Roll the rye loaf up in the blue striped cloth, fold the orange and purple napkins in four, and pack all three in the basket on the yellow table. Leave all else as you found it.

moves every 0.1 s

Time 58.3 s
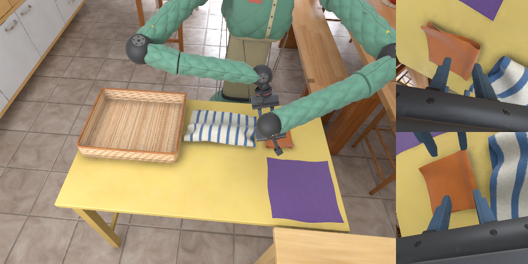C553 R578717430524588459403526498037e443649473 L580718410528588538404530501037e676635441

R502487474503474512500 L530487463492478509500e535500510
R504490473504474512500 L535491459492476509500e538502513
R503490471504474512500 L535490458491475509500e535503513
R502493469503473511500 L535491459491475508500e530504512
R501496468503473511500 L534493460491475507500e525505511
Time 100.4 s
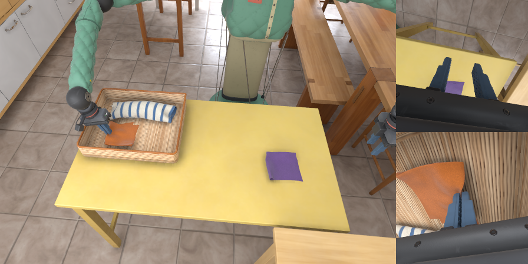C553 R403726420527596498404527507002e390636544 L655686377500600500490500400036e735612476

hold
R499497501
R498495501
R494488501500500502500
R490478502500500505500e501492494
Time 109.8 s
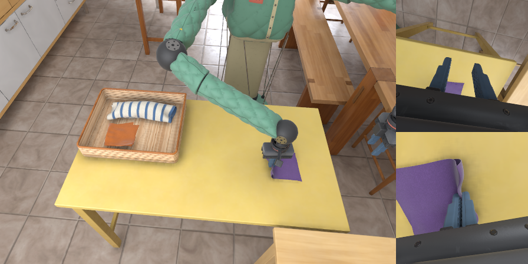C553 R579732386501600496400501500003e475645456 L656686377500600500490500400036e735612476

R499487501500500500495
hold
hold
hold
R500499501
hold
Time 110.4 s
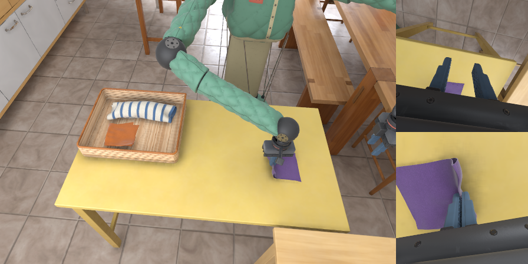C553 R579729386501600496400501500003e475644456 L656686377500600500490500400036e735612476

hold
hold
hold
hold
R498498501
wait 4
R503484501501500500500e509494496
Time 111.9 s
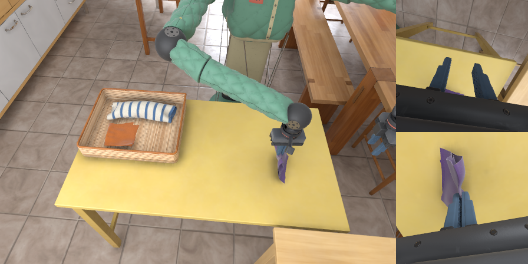C553 R580706386500600499400500500002e475631455 L656686377500600500490500400036e735612476

R466450504501504500500
R457454506500504500500
R450462509500503500500
R445469512501503500500
R443480516e460493523
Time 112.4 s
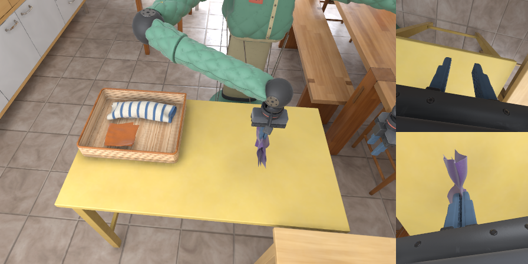C553 R557685389500600500400500507002e454621464 L655686377500600500490500400036e735612476

R442489518e459496526
R439495520e458500529
R438498521
R438498521
R440498521
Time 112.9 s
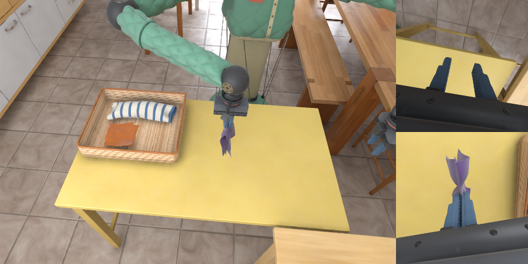C553 R525682398500600500400500507002e429619482 L656686377500600500490500400036e735612476

R439498521
R440497521e468502535
R441497521e471501535
R440498521e472503537
R438499521e473504539
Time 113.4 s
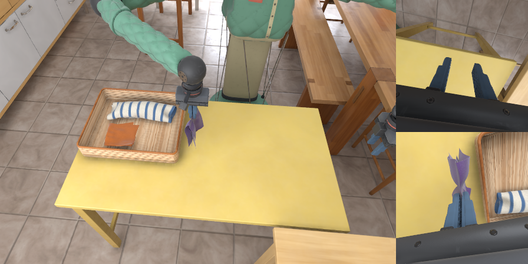C553 R493681408500600500400500507002e409619504 L656686377500600500490500400036e735612476

R441501520
R452512516
R467526511
R479536506
R487540503499500500500
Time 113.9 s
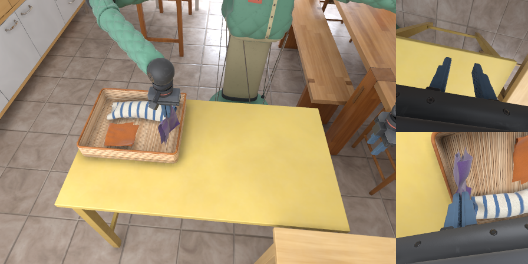C553 R471689415500600500400500507002e399624520 L655686378500600500490500400036e735612476

R485538503499500497500e498515504
R478535504499500494500e496514509
R472530504499500492500e494512513
R469527504499501492500
R468526504499500492500
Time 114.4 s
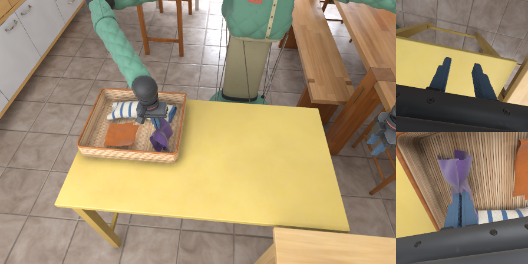C553 R460709416509600500401509507002e395631528 L655686377500600500490500400036e735613476

R469523503499500492500
R470524504499500492500
R472523504498500493500
R475521504499500493500
R479517503499501494500
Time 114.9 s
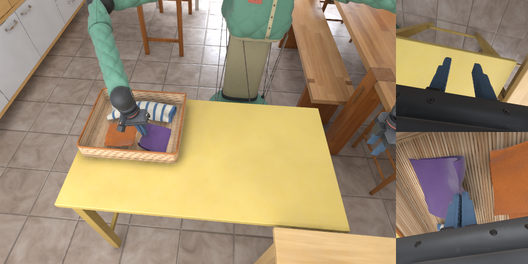C553 R443723417523597498403523507002e393636536 L655686377500600500490500400036e735613476

R488509502
R497501501
hold
hold
hold
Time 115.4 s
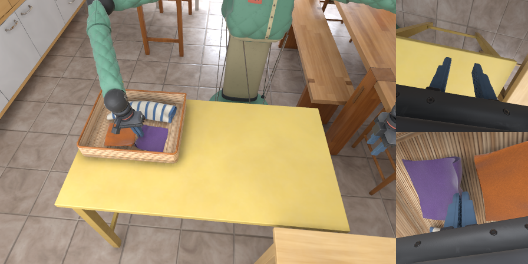C553 R439726418527596498404527507002e392638537 L655686377500600500490500400036e735613476

hold
R502498501
R503498500
hold
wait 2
R500497501500500500534
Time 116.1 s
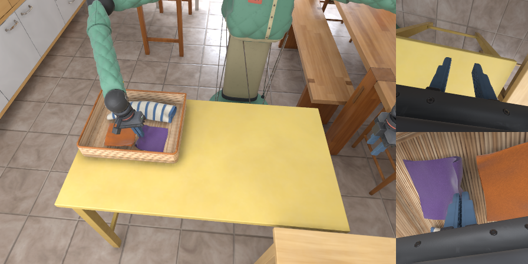C553 R439726417527596498404527508002e392638537 L655686377500600500490500400036e735613476

R499497501
hold
R499497502
R496492502500500501500
R492484502500500503500
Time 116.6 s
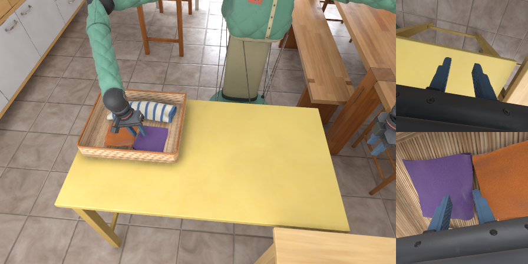C553 R438725418527596498404527508036e392637538 L655686377500600500490500400036e735613476

R488471502501500506500e501489495
R486459503501500508500
R491451505501500510500
R497449511501500511500
R506455525501500509500
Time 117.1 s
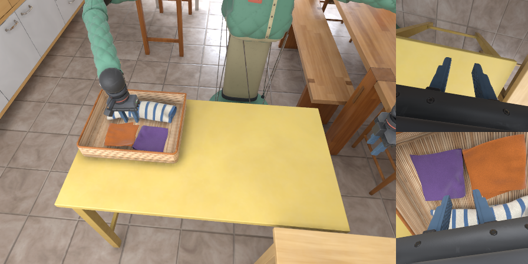C553 R433704420512599499401512508036e390629541 L655686377500600500490500400036e735612476

R512463541501500507500
R515469549501501505500
R516471551501501503500
R516471551501501503500e494493530 Le494504494
R516473550501500503500e496494527
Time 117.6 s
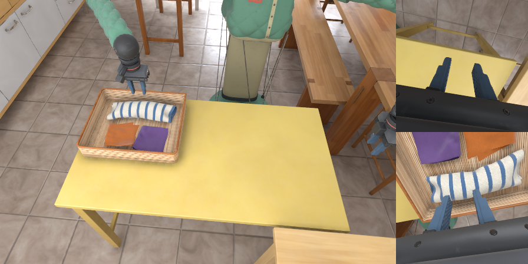C553 R440686447502600499400502509036e386625561 L655686378500600500490500400036e735612476

R514478540501500502500e497498521
R511484530501500501500e499499513
R506492516
R503497506501500500500
hold
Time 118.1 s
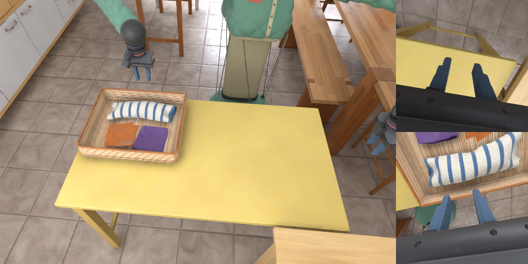C553 R443681457500600500400500509036e384625570 L655686377500600500490500400036e735613475

hold
R501498501500500500540 L501498501500500500540
R501497502500500500540 L501498502500500500540
R501498502500500500540 L501499502500500500540
R501498501500500500540 L502499501500500500540
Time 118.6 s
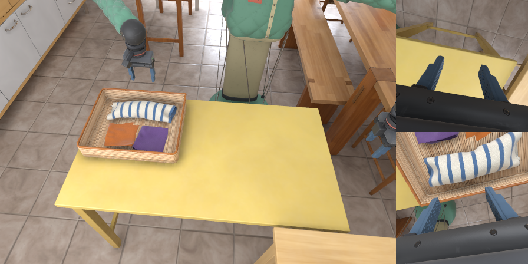C553 R443681457500600500400500509076e384625570 L655686378500600500490500400059e734613475

R501498500500500500534 L501499500500500500540
L501499501500500500532
L501499501
hold
hold
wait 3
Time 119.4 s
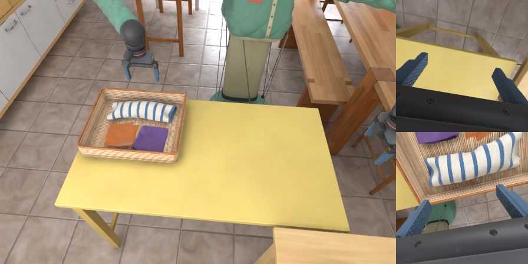C553 R443681457500600500400500509110e384624570 L655686377500600500490500400109e734613475

L503500501
L504500501
hold
hold
hold
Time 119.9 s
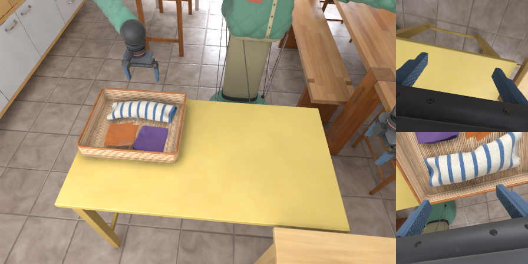C553 R443681457500600500400500509110e384624570 L656686377500600500490500400109e735613476

hold
hold
hold
hold
hold
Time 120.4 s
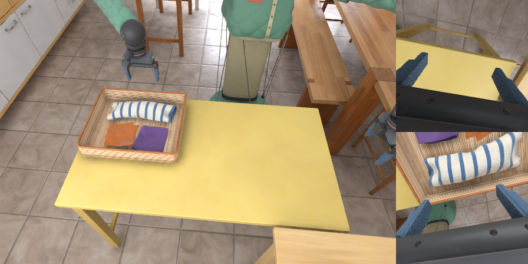C553 R443681457500600500400500509110e384624570 L656686377500600500490500400109e735613476

done
